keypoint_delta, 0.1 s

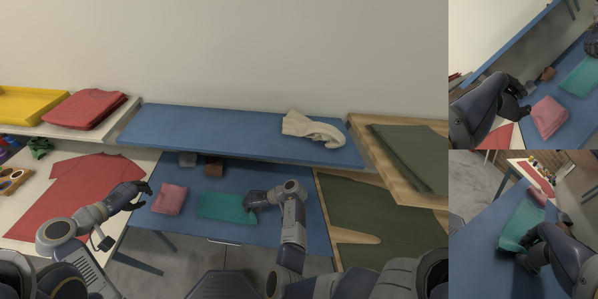R 123 748 298, -11 99 2, -98 -11 14, 14, tips 15 31 125, 21 60 126, 4 60 126, -13 58 122, -28 61 110. L -280 555 266, 20 91 37, -43 42 -80, 21, tips 15 -29 124, 21 -64 125, 4 -65 125, -13 -65 122, -28 -67 110. Base. Head 0 48. Camera 1567, 0 74 67, 100 0 0

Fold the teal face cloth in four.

R499501500488499502515502498t500508499i500492499m500494499r500495500l500494500 L500500500499502497503498504t500500500i500499500m500500500r500500500l500500500 B500500500 E500501
